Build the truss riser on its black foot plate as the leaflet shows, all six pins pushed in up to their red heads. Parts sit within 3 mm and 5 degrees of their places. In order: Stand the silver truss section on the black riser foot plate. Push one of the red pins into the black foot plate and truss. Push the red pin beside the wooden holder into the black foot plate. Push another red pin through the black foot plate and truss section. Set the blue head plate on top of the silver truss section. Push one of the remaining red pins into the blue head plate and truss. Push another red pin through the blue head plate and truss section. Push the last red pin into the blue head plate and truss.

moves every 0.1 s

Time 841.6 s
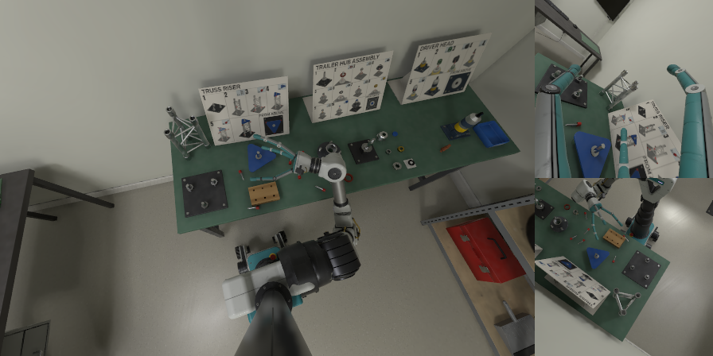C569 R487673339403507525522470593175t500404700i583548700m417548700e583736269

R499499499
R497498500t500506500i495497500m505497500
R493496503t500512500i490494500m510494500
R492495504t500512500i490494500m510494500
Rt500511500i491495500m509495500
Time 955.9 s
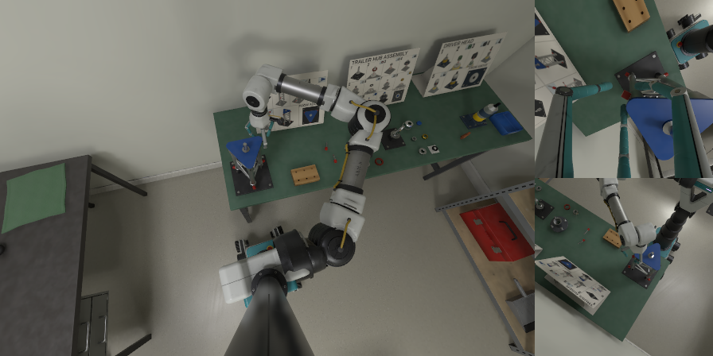C569 R492699372504600503427505432049t500468700i526515699m474515700e573628342

R512498511
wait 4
R499499498
hold
hold
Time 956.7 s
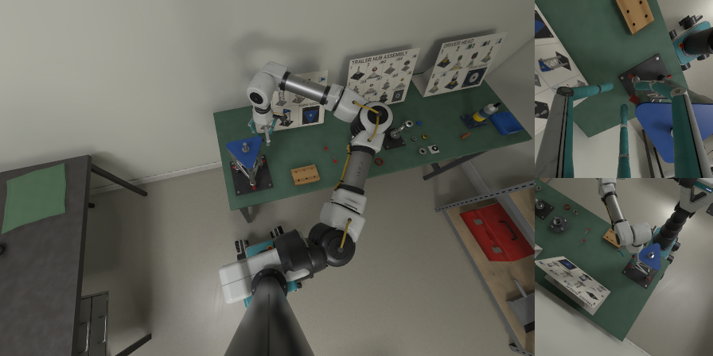C569 R494699374504600503427505432048t500470700i526515699m474515700e575629341

R504498501502500500500t500505500i496497500m505497500e506498497
R511498504504500501500m509495500e513498494
R525501505509501502500t500505500i496497500m504497500
R538505505515501503500t500505500i496498500m504497500
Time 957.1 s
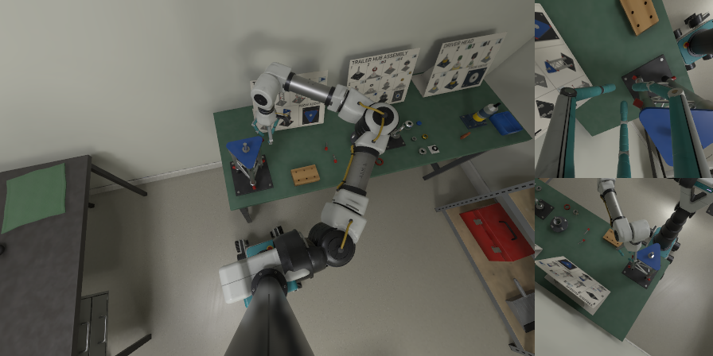C569 R499699376503600509427508432036t500475700i522512699m480511700e578628340

R552515501522502504500t500505500i496498500m502499500
R560522497528502505500t500505498i494497498m507496498
R565529493530502504500t500501500i499499500m501500500
R567531491529502503500i500500501
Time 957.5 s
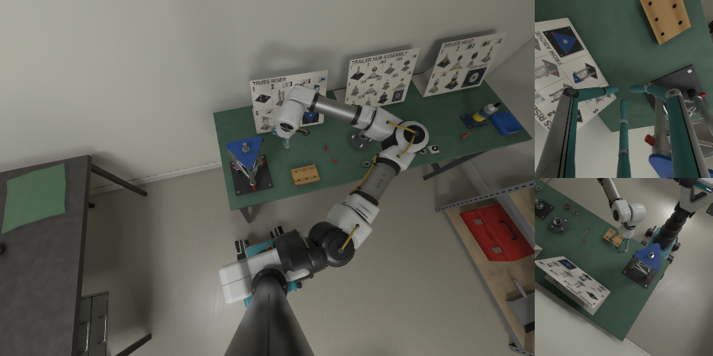C569 R517706378499593537425524439026t500480699i517510699m484509699e600633328

R569532491525503501500t500499501
R571531493520503499500
R574531494512504497500
R577530496505505495500
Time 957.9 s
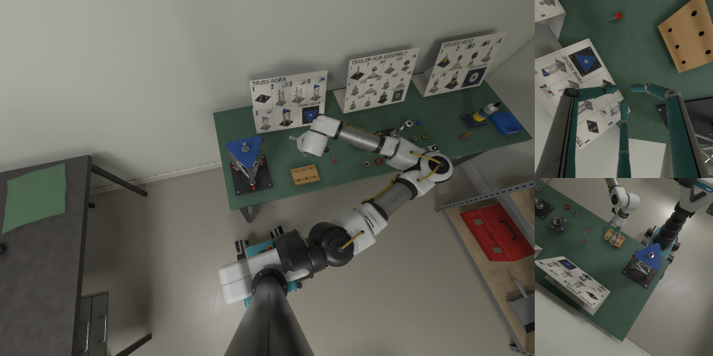C569 R540716378501583556423536447028t500479699i518510700m483510699e619645308

R578529498496505495500
R578529499489505496500
R576530501481504499500
R573531502476504501500
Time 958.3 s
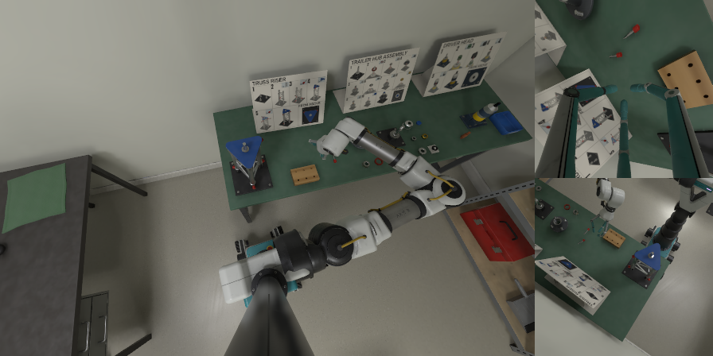C569 R565726377506589544422532447028t500479699i518510700m483510699e629652291

R567533503474503503500
R559535504474502504500
R549537503477502505500
R539537502481502505500
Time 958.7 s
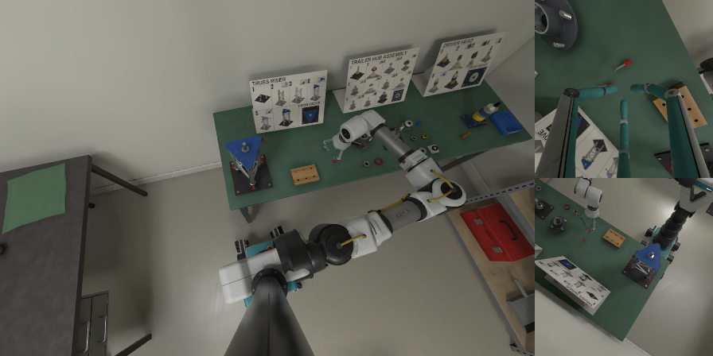C569 R583738376502598518419512443028t500479699i518510700m483510699e629653289

R529534501486502504500
R520530500490501502500
R511521500
R504514499
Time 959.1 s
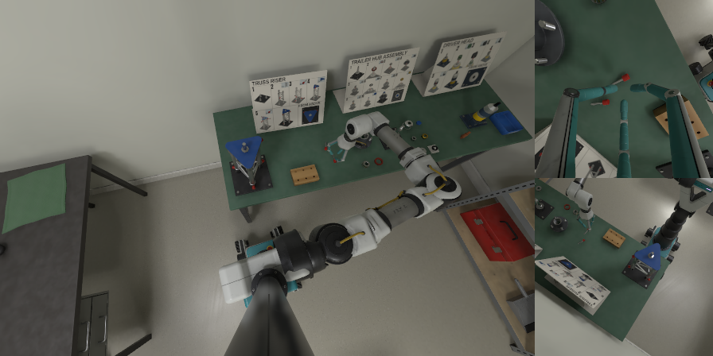C569 R589748376500600506418503443028t500479699i518510700m483510699e627653292

R501507498499500500500
hold
hold
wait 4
R501503499
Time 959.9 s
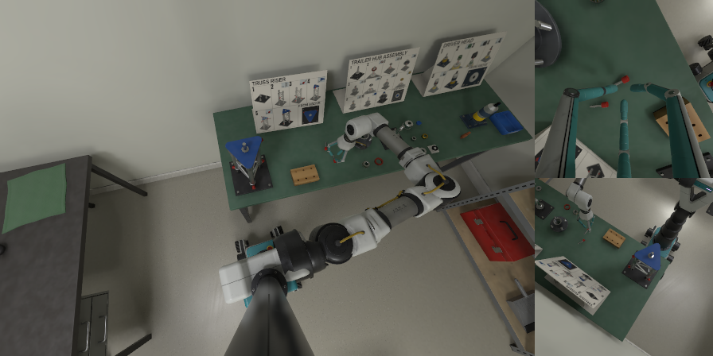C569 R590749376500600506418503443028t500479699i518510700m483510699e627653293

R503509498500499500500
R506518497500498500500
R507525496500497500500
R507526497500497500500
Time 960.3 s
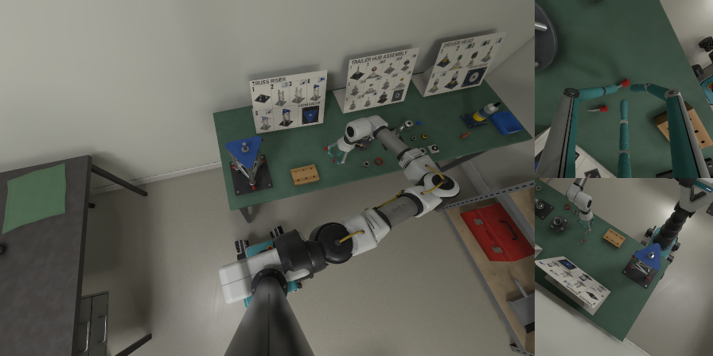C569 R591754375499600506419503441028t500479699i518510700m483510699e627654294

R504524497
R502518498
R500511499
R500506499
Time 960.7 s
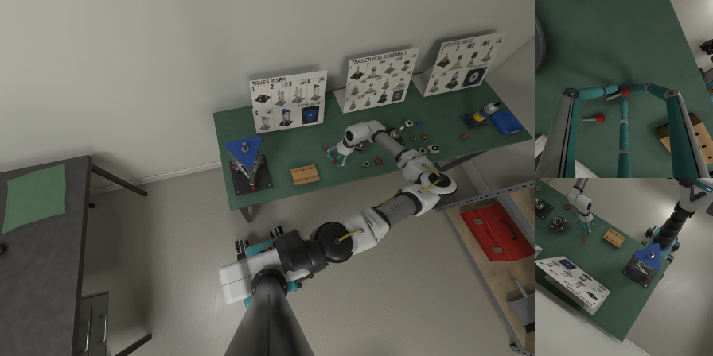C569 R593761375499600505420503440028t500479699i518510700m483510699e626654295

hold
hold
hold
Rt500505501i501501500m505497501
Ri499499499
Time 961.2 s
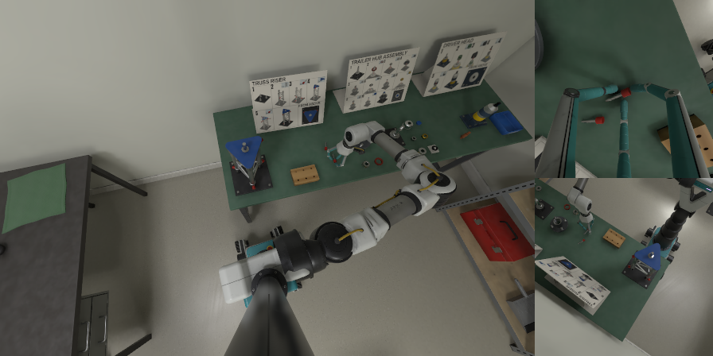C569 R593762375499600506420503440027t500480700i518510700m483510700e626655295

Rt500505500i498499499m505497500
Rt500507499m506496499
R499498498t500507499i499500500m505497499
Ri500500501
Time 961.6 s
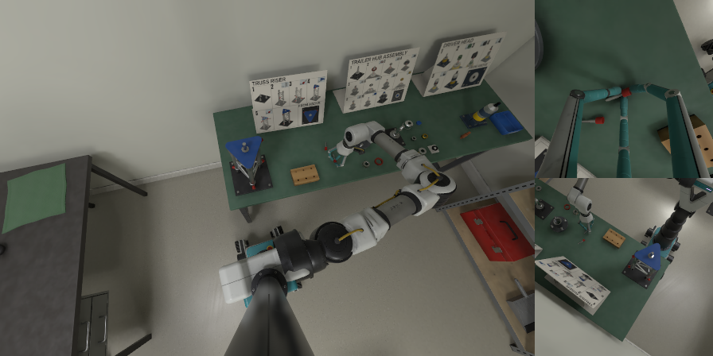C569 R593762375499600506420503440016t500489700i517510699m490506700e626655295

Rt500506500i500500501m505497500
Rt500507499m507496499
Rt500507499i499499500m508495498
Rt500507498i498498499m508494497
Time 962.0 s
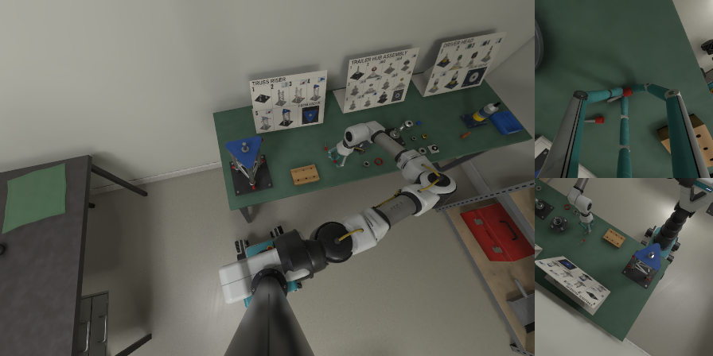C569 R593762375499600506420503440014t500491700i518511700m492506701e626655295

Rt500506497i497497498
Rt500504498m506493497
hold
hold
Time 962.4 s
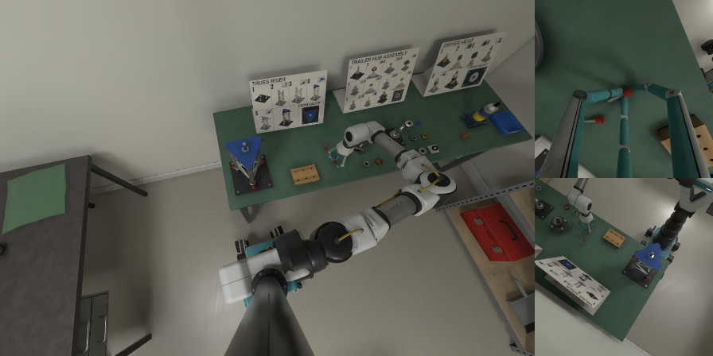C569 R593762375499600506420503440014t500491700i518510699m492505701e626655295

R498492498
R496485497501499500500
R489471493503499499500
R481460489505499499500
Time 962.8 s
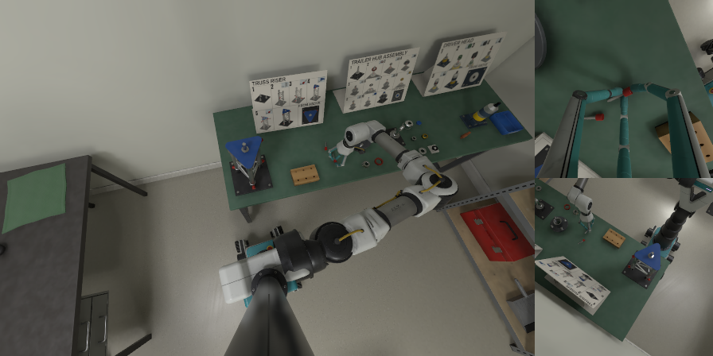C569 R592759374499600506421503439014t500491700i518510699m492505701e627654293

R470453482507499498500
R460452476509499497500
R449454469511499497500
R439457463512499497500
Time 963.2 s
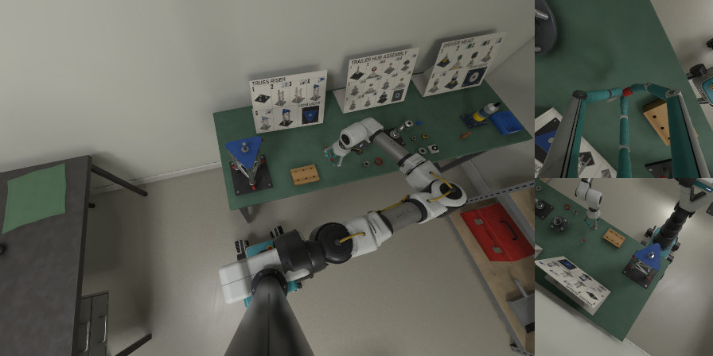C569 R581744369502599516422511439014t500491700i518510699m492505701e630653286

R432460459512499498500
R428462457512498499500
R427464457511498500500
R426464457509498502500
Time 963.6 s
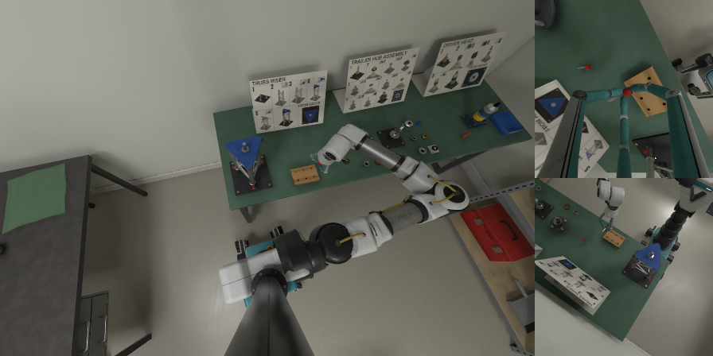C569 R559732358504596529423521440014t500491700i518510699m492505701e630652287

R426464457506498504500
R427464458503497505500
R427464458500497506500
R427463458498497506500
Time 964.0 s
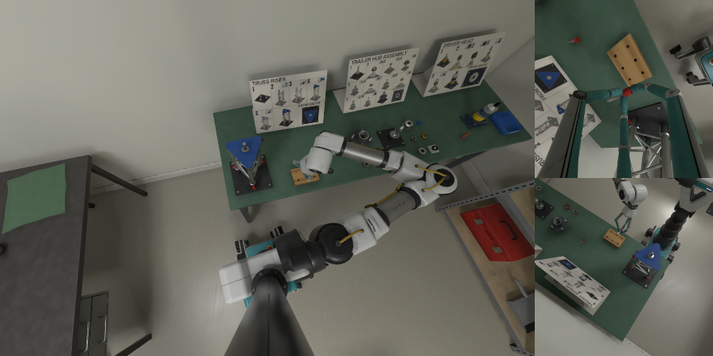C569 R536721345499594535423521439014t500491700i518510699m492505701e623650302

R427463459495497505500
R428464460494497504500e440458564
R428464461492497502500e431450561
R429464462491498500500
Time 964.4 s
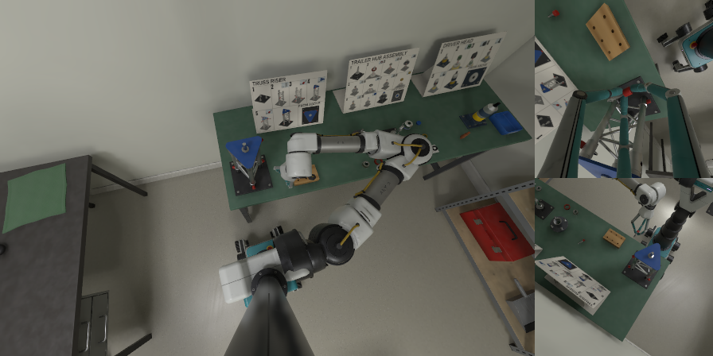C569 R512710333493595530425514436014t500491700i518510699m492505701e604640325

R432467464491498498500
R436470468491498498500
R443476476492499497500
R451483483493499498500
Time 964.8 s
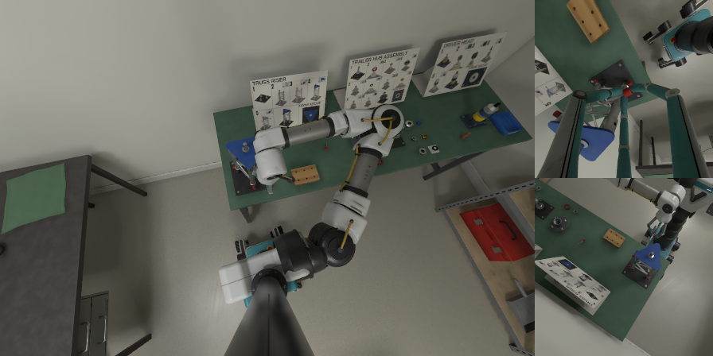C569 R493700322495598520426510434014t500491700i518510699m492505701e578627340

R461489492494499498500
R470495498
R481498502497499499500
R489500503
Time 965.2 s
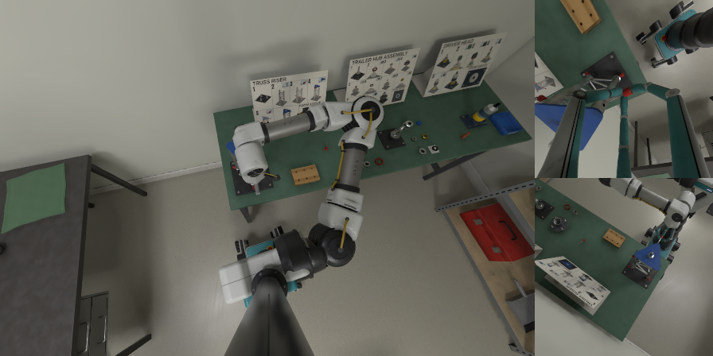C569 R482697320497599515427508432014t500491700i518510699m492505701e566625344

R494501502
R497501501500500501500
hold
R499499499
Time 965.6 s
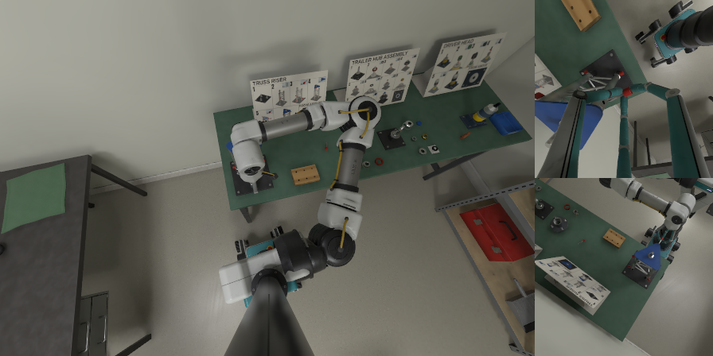C569 R481698321497599514427507432014t500491700i518510699m492505701e565626344

hold
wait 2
R499499499501501500500
R499499501501502500500e503497498
R498499503501503500500
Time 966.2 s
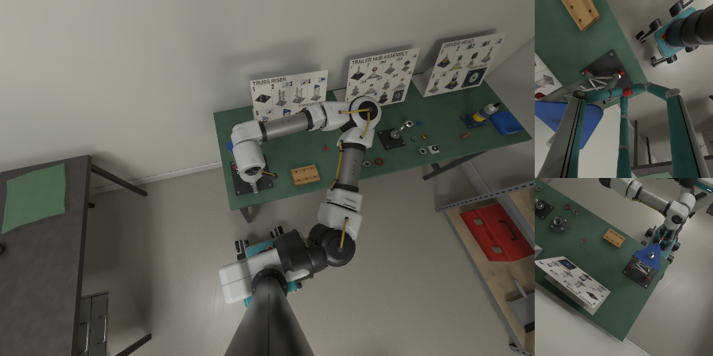C569 R481698321496599515426507433014t500491700i518510699m492505701e565625344

R498499505501503500500
R497499506
R497499506
R497499506
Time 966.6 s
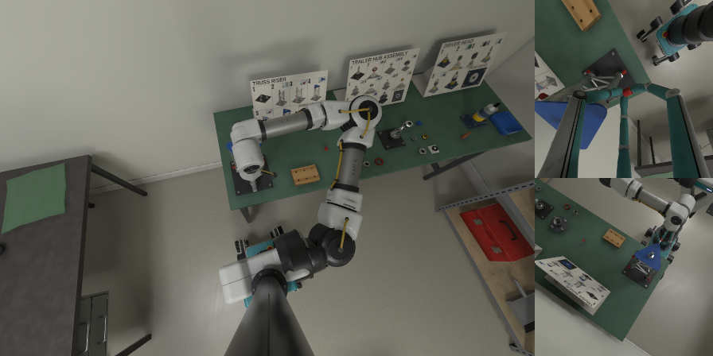C569 R480698324497599515425508435014t500491700i518510699m492505701e565625344

R498499506
R498499506
R498499506
R497499506
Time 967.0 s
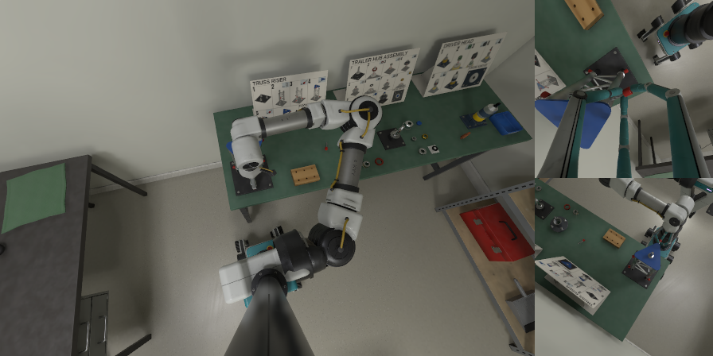C569 R480698326497599515425508435014t500491700i518510699m492505701e565625344

R497499506
R497499507
R498499506
R498499506
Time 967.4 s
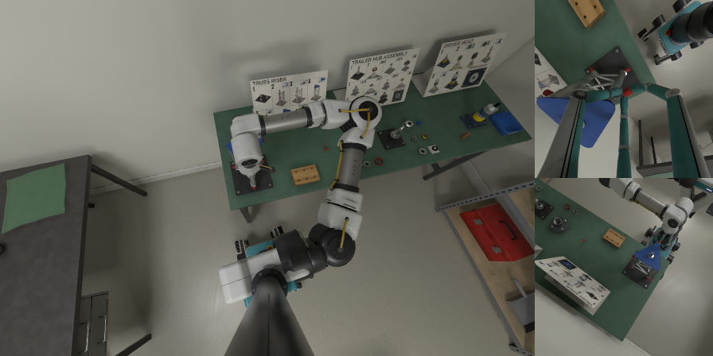C569 R479698329497599515425508435014t500491700i518510699m492505701e566626344

R497499506
R497499505
hold
R499499500
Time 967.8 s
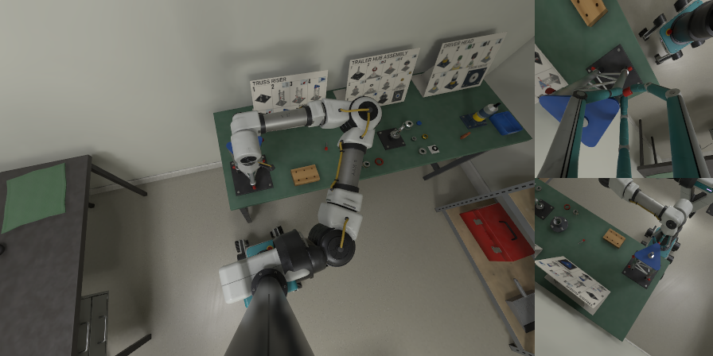C569 R479698331497599515425508435014t500491700i518510699m492505700e566626344

hold
hold
R499499500498500500500t500501500i499500500m500500499
R498499501496500499500t500499500i500501500m500499500
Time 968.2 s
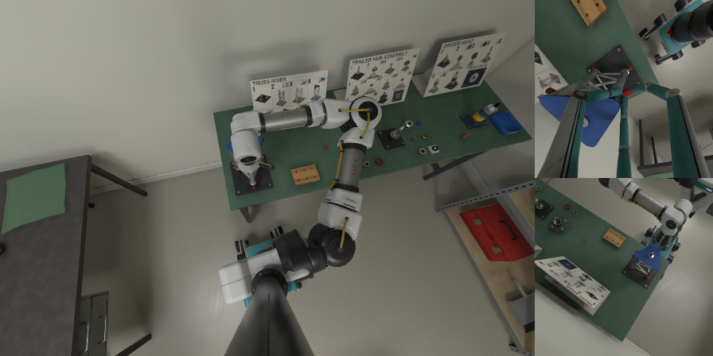C569 R479698331497599515425508435014t500491700i518510699m492505700e566626344

R497500504492499498500i501500500m499500500
R497500506489498497500t500498500i502500500m499500500
R496500507487497497500t500498500i502501500m498501500
R496500508487497497500t500497500i503502500m497502500
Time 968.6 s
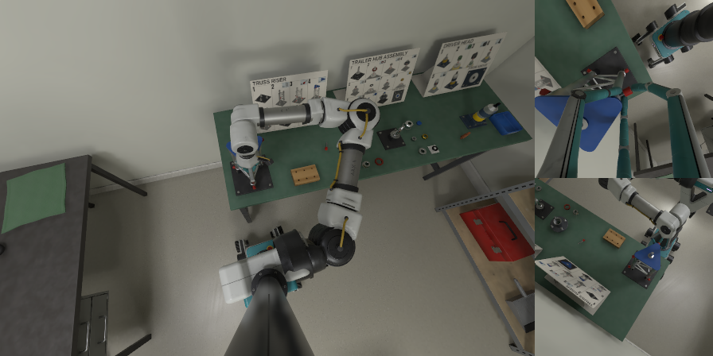C569 R478698332499600505426502433018t500488700i520511700m490506700e566629345

R496500509490498497500t500488500i507504500m490506500
R496500510494499498500t500481499i511507500m487507499
R496500511497500499500t500478499i512507500m485508499
R496500511t500484498i507504500m489505499
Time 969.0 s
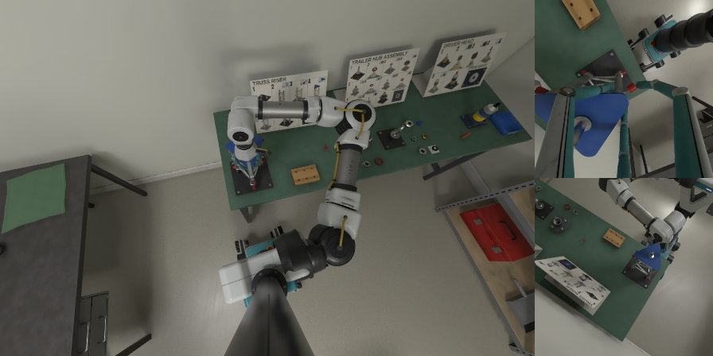C569 R478698334501600495427498432050t500469699i531518700m477514700e564632346

R497499508t500497500i501501500m496502500
R497499506t500505501
Rt500507501i498499500m502499500
Rt500506500
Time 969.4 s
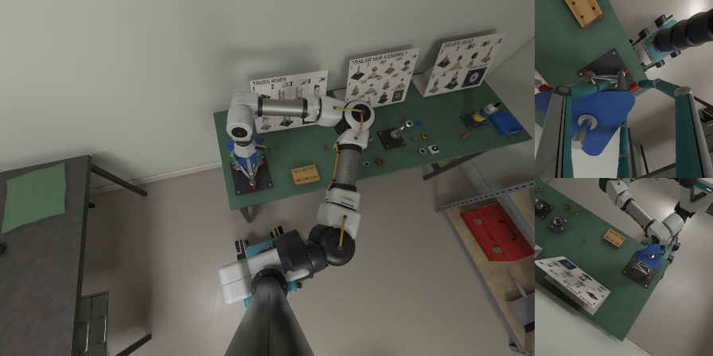C569 R477699337501600495427498432056t500466700i533519700m473516700e564632346

R499499496t500506500
R500499490t500504500i498499500
R502499480t500501500i495497500
R505499472
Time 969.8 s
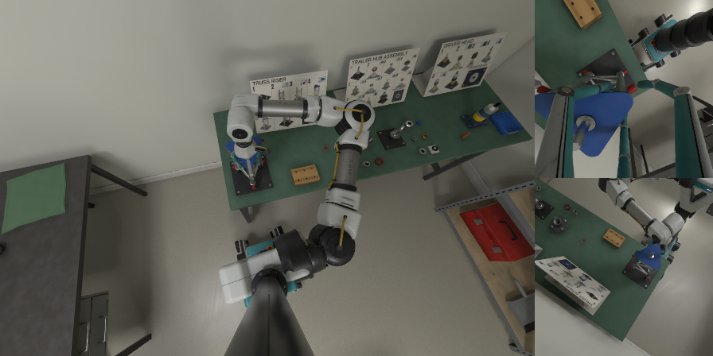C569 R477699335501600495426498432051t500469700i530518700m474515700e564632346

R506499470t500502499i497498499m503498499
R506499473t500501500i498499500m500499500
R503499482m499500500
Rt500499500
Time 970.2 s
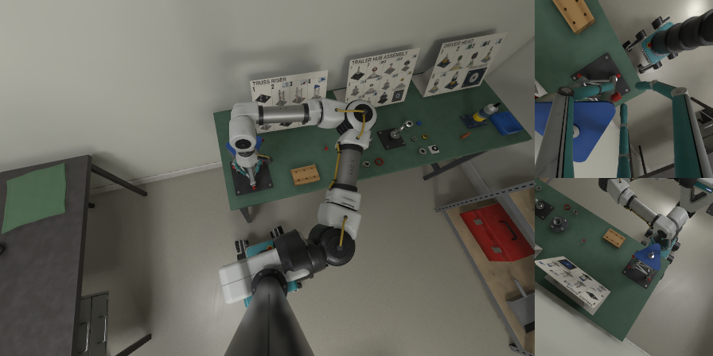C569 R479699327501600496427498432047t500470700i527516700m474514699e565631345

hold
hold
R500499498
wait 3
R498499503e503499499
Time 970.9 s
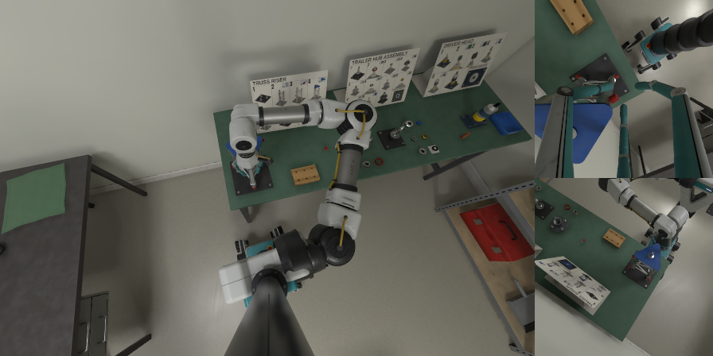C569 R480699326501600495427498432048t500470699i527515700m474515699e565631345

R497499507e502499499
R496499514e501499499
R495499519
R495499521
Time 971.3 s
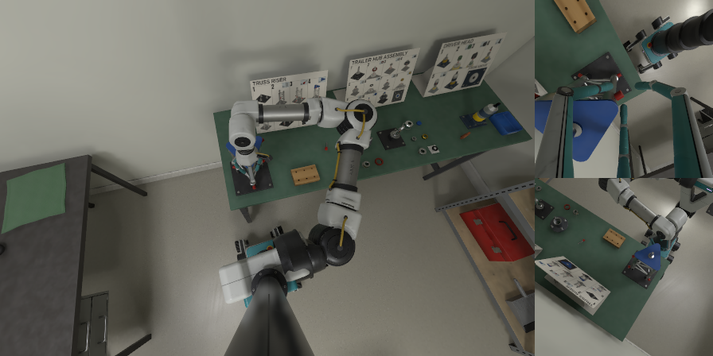C569 R479699330501600495427498432048t500470699i527515700m474515699e565631345

R495499519
R496499515
R496499512
R497499509
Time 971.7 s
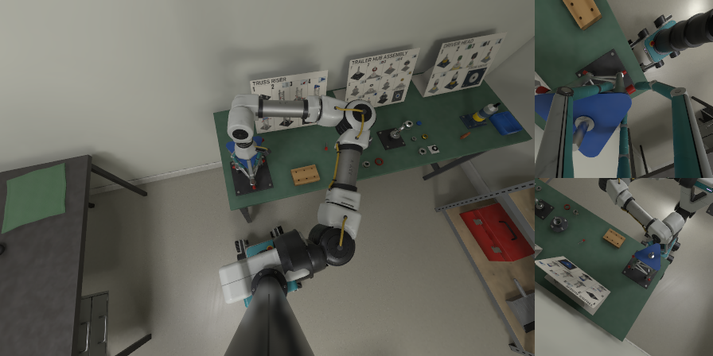C569 R478699336501600495427497432048t500469699i527515700m474515699e565632346

R497499506
hold
R497499501
R497499500i498498499
